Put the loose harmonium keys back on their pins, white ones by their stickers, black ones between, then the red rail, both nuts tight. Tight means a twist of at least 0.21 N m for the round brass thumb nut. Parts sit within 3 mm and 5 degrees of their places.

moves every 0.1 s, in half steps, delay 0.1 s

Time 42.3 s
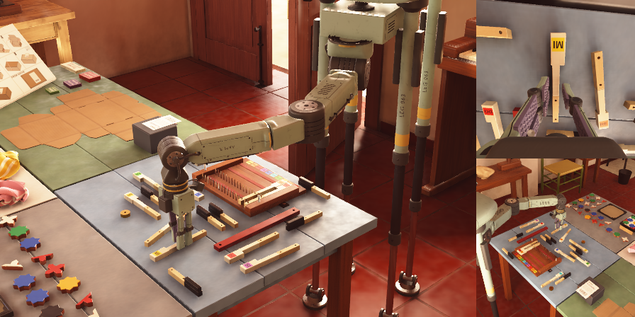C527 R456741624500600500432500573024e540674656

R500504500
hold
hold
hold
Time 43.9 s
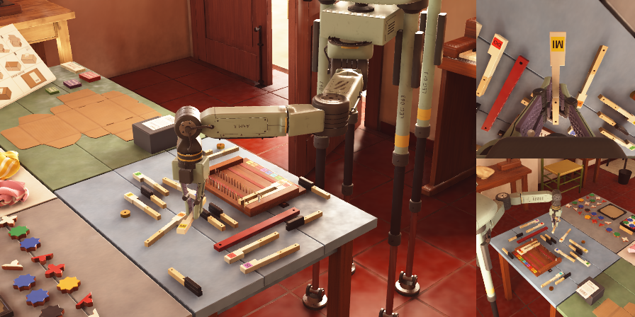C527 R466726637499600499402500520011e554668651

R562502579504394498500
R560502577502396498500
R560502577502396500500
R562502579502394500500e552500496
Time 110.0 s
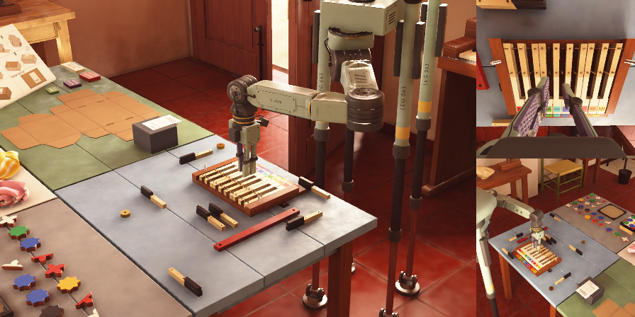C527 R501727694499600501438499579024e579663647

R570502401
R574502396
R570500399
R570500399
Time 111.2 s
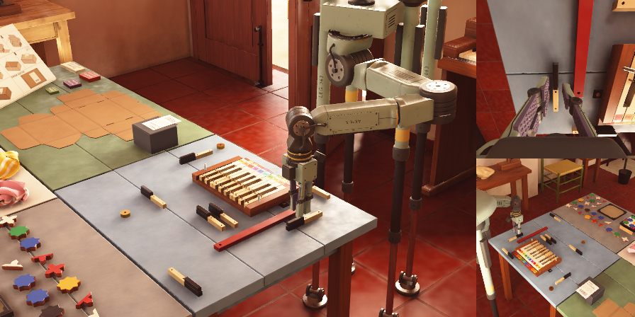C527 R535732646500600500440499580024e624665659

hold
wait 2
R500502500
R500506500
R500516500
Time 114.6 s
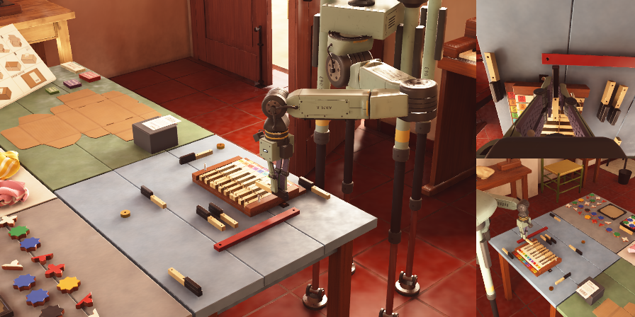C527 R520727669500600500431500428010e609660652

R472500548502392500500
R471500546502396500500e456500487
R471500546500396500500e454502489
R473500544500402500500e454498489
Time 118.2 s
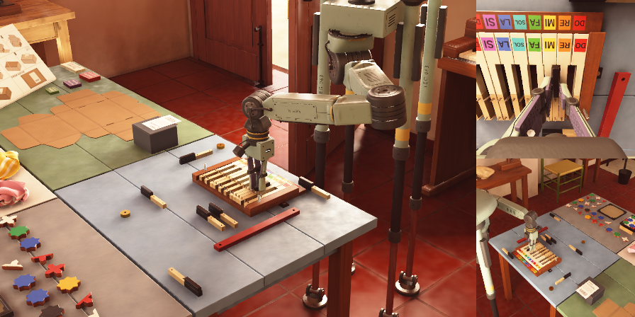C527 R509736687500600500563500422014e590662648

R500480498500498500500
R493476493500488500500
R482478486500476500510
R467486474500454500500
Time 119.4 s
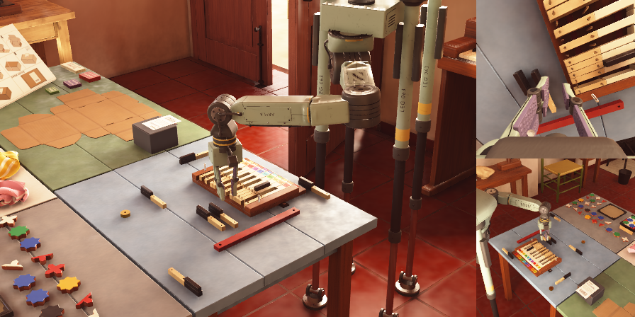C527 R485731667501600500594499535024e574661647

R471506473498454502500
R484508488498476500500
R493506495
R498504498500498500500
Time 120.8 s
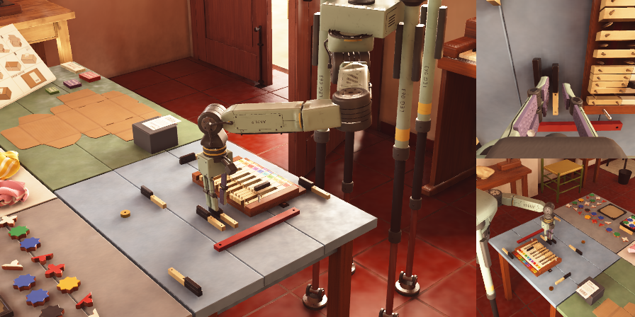C527 R479736663500600500579500561024e568663648

R500516500
R500508500500502500476
R500504500
hold
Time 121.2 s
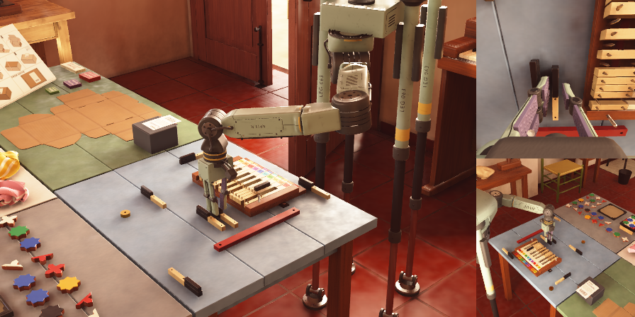C527 R479739663500600500580500560021e568665648

hold
hold
R500492500
R502482500
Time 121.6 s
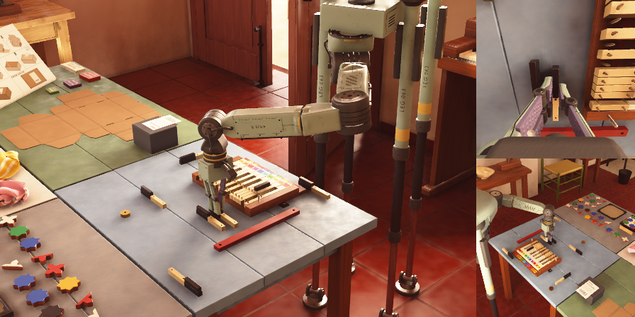C527 R479739663500600500580500560010e568665648

R504458503500504502500
R507442509500512502500
R517446524500534500500
R529462541500556498500
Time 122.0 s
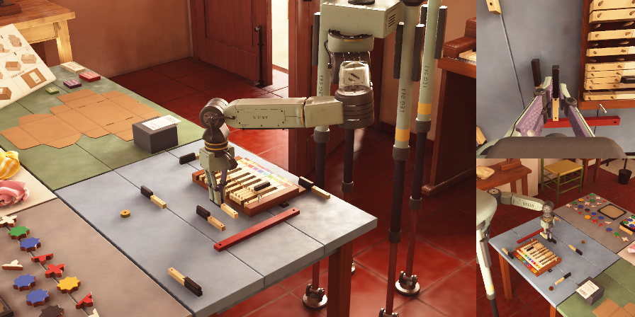C527 R481730664499600500584501555010e569661648

R541482555500578498500
R549494569500592500500e530504498
R551500572502598500500
R553500574502602498500
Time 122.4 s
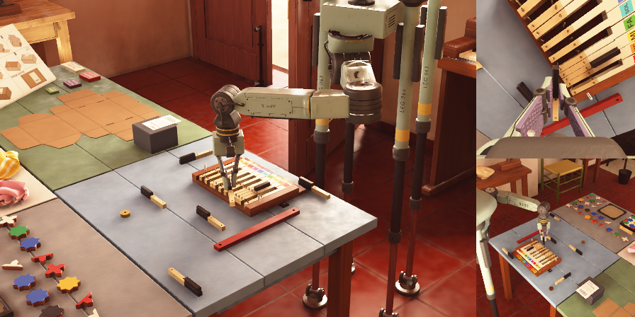C527 R489727676499600499600501501010e574659648

R551498572502600498500
R549500571500596500500
R541502557502578500500
R529502539502556498500
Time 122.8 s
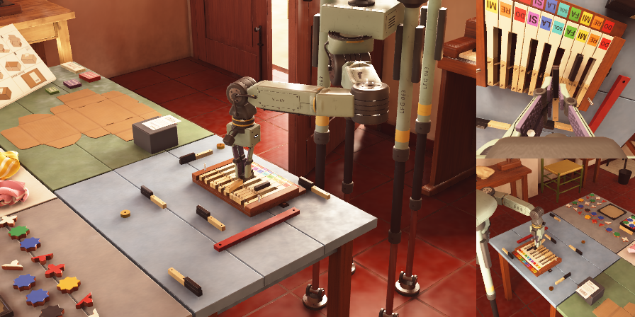C527 R500726691499600499577500437010e579659647

R517506524502534498500
R507510511500516500500
R500510504
R500508500
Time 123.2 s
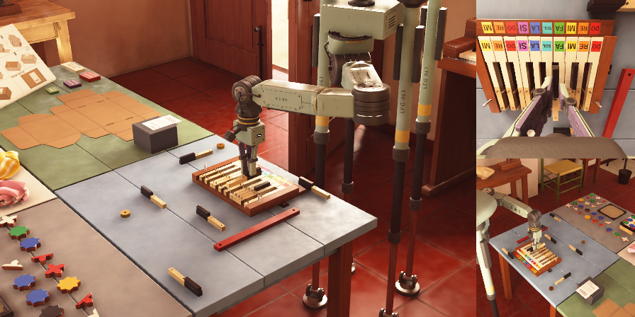C527 R503728695500600500562500421010e579660647

hold
hold
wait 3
R500502500
R500504500
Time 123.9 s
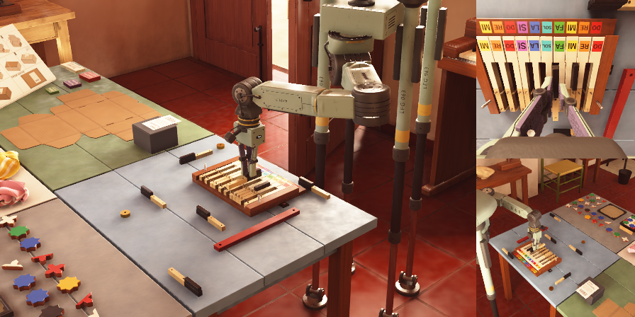C527 R503729695500600500562500422010e579660647

R500508500
R500510500
R500510502
R500510502
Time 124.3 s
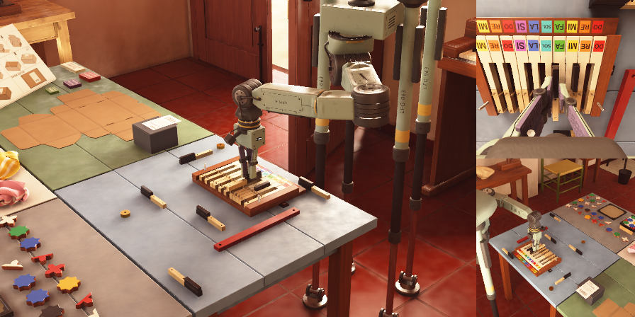C527 R503730695500600500562500422010e579661647

R500512500
R500512500
R500510500
R500510500
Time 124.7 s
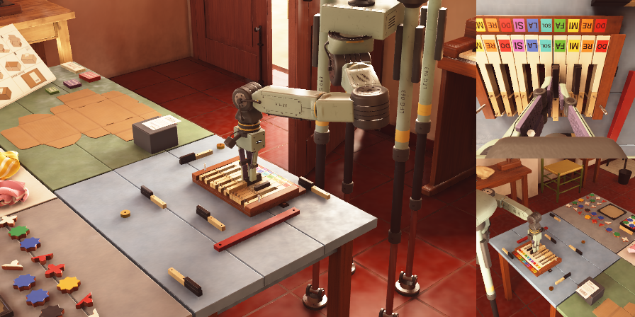C527 R503733695500600500562500422010e579662647

R500510500
R500510500
R500510500
hold
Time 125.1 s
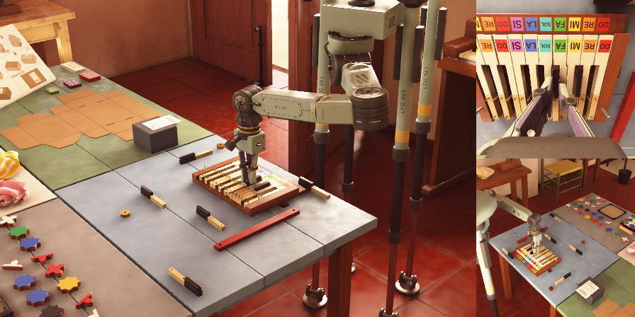C527 R503735695500600500562500422010e579663647

R500504500500500500510
R500502500500500500504
hold
hold
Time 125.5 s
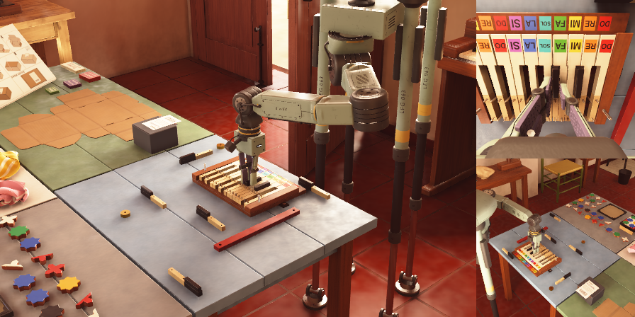C527 R503736695500600500562500422014e579663647

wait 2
R500490500
R498480498
R495474495500494500500
R488476487500484500510
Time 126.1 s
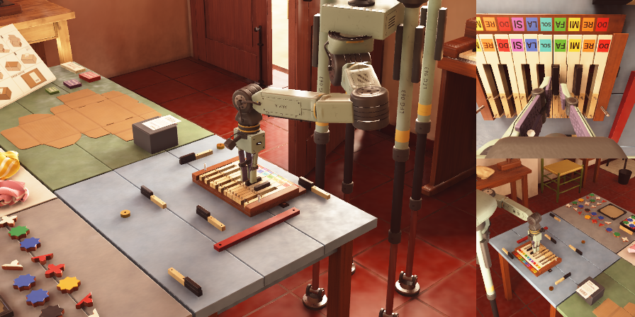C527 R503733695500600500562500422014e579662647

R472484469500462500500e492500499
R456494451500440500500
R442502435500418500500
R432504424500404500500
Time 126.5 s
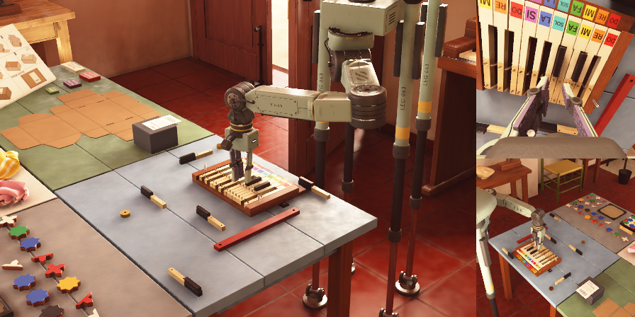C527 R496730688500600500584500445024e577661647

R425500416500396500500
R425500416500396500500
R428500418498398500500
R434500425498408500500
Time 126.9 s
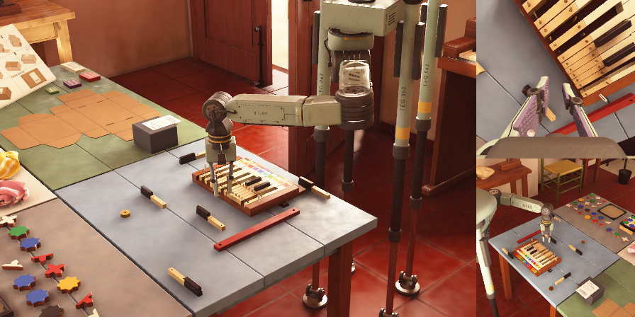C527 R481731671500600501599499516024e569662648

R449504442498428502500
R463508458498448502500
R481510478498472500500
R491508491
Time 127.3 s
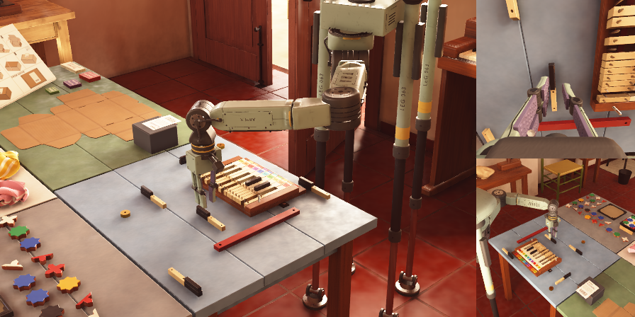C527 R471732660500600501581499559024e561663649

R498504498498498502500
hold
hold
hold
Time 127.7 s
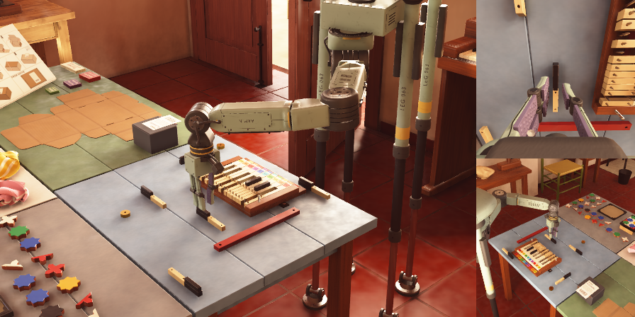C527 R471732659500600500579500561024e560663649

hold
R500502500
R500506500
R500514500
R500522500
R500528500
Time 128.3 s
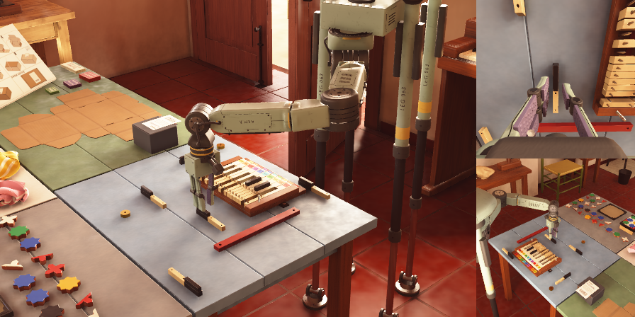C527 R471734659500600500580500561024e560664649

R500526500
R500518500
R500508500500502500476
hold
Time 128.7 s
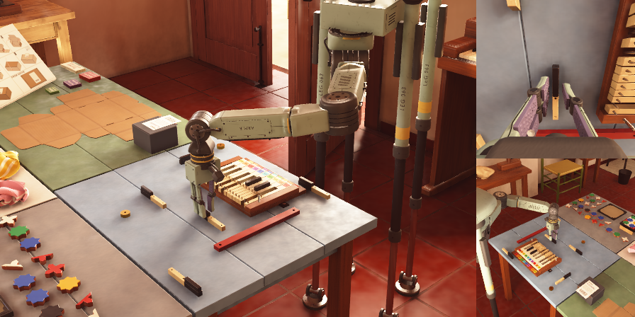C527 R471739659500600500580500561024e560666649

R500502500
hold
hold
hold
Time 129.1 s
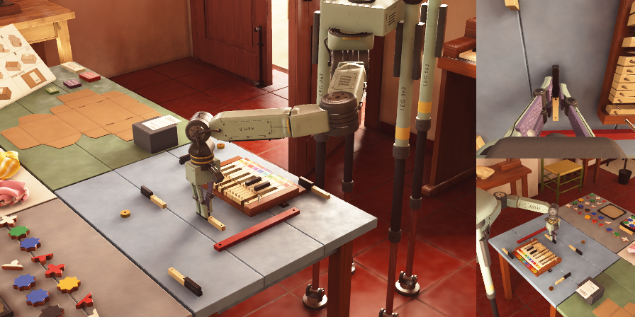C527 R471739659500600500580500560011e560667649

hold
hold
R500492500
R500480502
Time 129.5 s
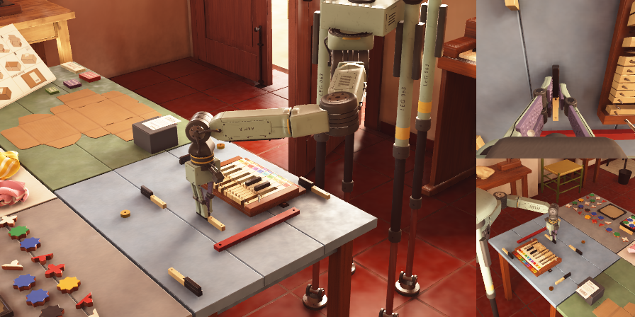C527 R471739659500600500580500560010e560667649

R503458506500504500500
R508444513500514500500
R522446532500534498500
R534460550500556498500
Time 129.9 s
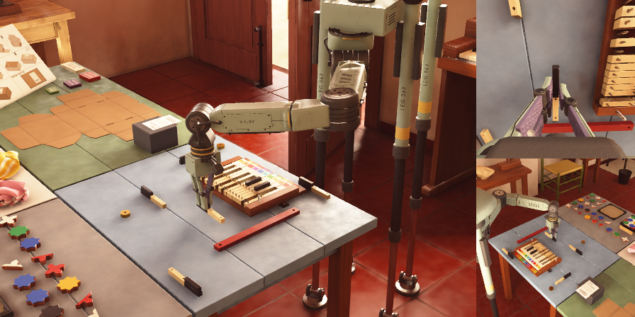C527 R471732661499600500582501557010e561663649

R549480573502578498500
R557494584502590500500
R564500593502600500500
R564502593500600498500e524506497
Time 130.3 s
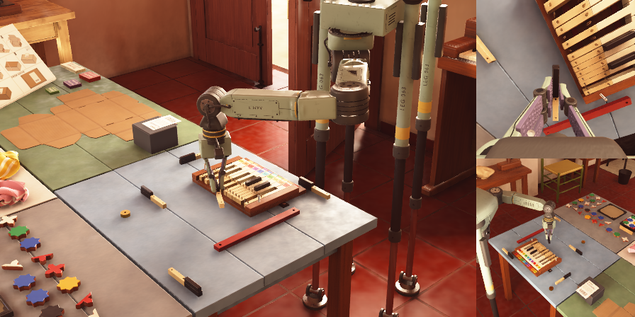C527 R481726674500600500600500509010e567659648

R562502593500600498500
R559502589502596498500
R549500573502580498500
R535502552502556498500
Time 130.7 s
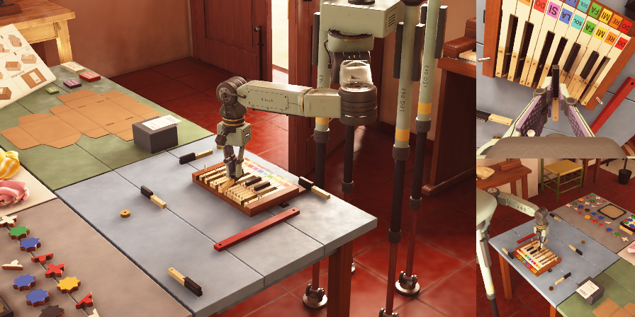C527 R493727693500600499582500442010e571659648

R520506532502534500500
R510510515502516500500
R502510504
R500508500
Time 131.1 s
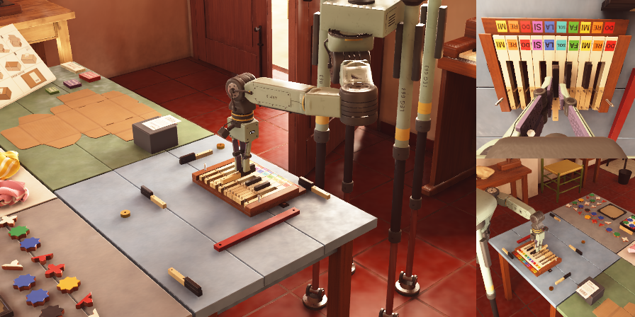C527 R498727700500600500563500422010e572660648

hold
R500502500
hold
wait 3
R500504500
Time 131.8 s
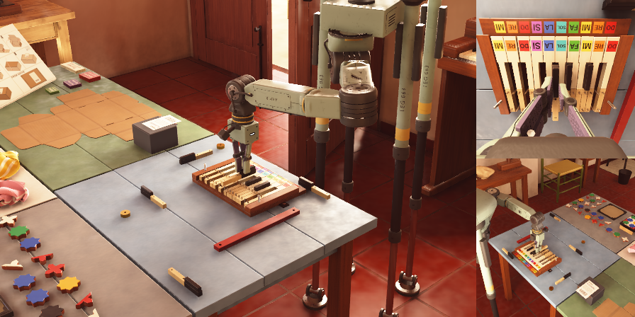C527 R499729701500600500562500422010e571660648

R498508500
R498510500
R500510500
R502510500
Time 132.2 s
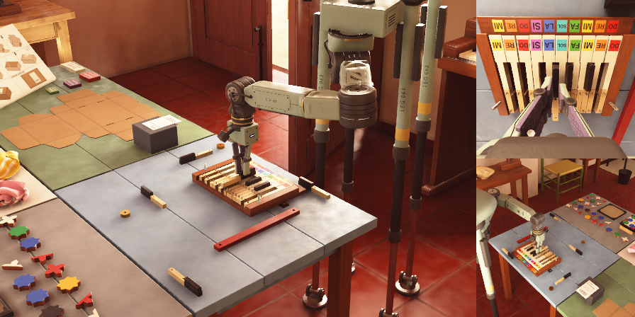C527 R498730701500600500562500422010e571661648

R500510500
R500510500
R500512500
R500512500
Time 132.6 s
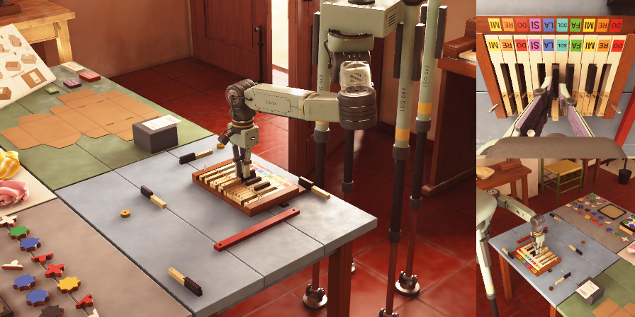C527 R498732701500600500562500422010e571662648

R500510500
R500510500
R500510500
R500508500
